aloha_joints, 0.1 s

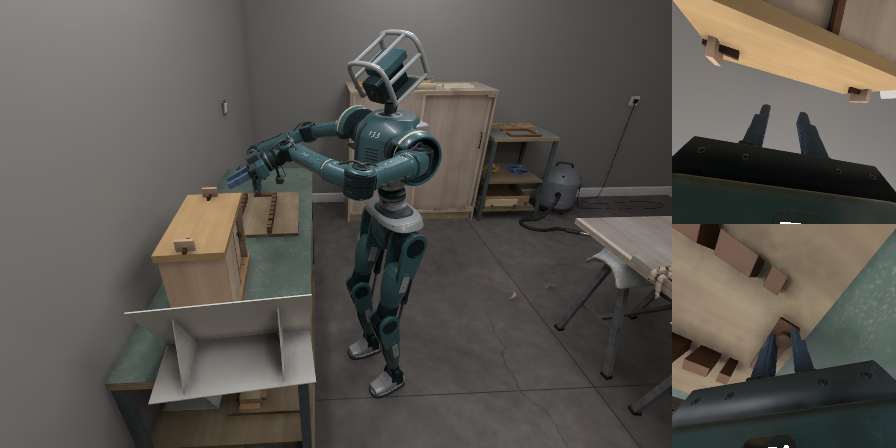R joints 52 67 -68 50 88 -69 -46, 423 -621 46, 1 -1 -100, 44 -90 1, 20. L joints 94 29 -87 102 33 -70 -104, 624 59 392, 90 -11 -42, 12 99 0, 38. Torso joints 503. Base. Camera 749 1173 840, -35 -80 -49, -92 40 0
[1.640, 0.508, -1.526, 1.776, 0.568, -1.221, -1.820, 0.35, 0.899, 1.168, -1.193, 0.872, 1.535, -1.213, -0.797, 0.19, 0.503, 0.000, 0.000, 0.000]

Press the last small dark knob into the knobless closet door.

[1.640, 0.508, -1.526, 1.776, 0.568, -1.221, -1.820, 0.35, 0.904, 1.177, -1.191, 0.885, 1.532, -1.221, -0.790, 0.00, 0.504, 0.000, 0.000, 0.000]
